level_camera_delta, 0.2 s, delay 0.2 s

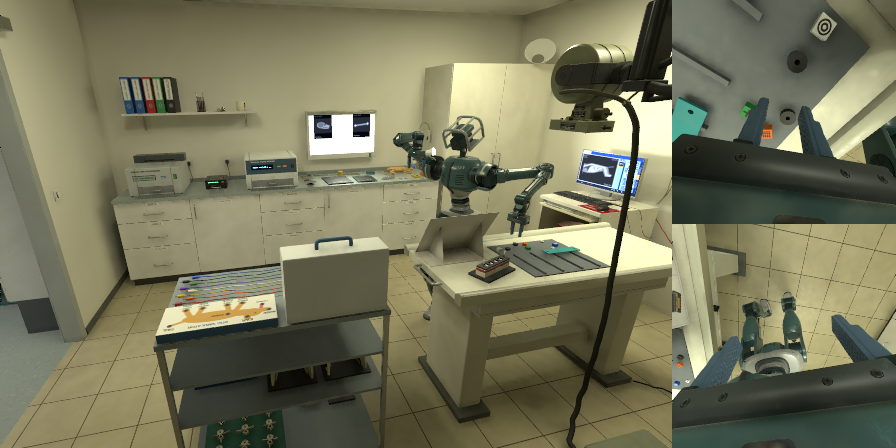R 531 447 2348, 0 100 0, -59 0 81, 110. L 1054 770 1936, 0 100 0, -57 0 82, 37. Base. Camera 876, 0 34 94, 100 1 0

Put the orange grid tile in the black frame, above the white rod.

R500500500 L500500500 B520494612
